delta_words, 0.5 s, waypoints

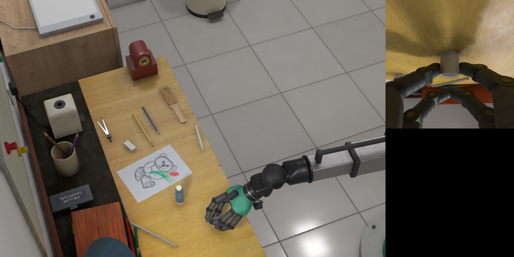R 17 1608 959, -72 67 -17, 23 0 -97, 18, tips 18 -17 146, 18 17 146, -18 5 145, -18 -5 145. Camera 1644, -2 77 63, 100 3 0

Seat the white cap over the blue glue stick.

R up 33 tipaway 0 close 15t500522490i500469484m500472482r500528482
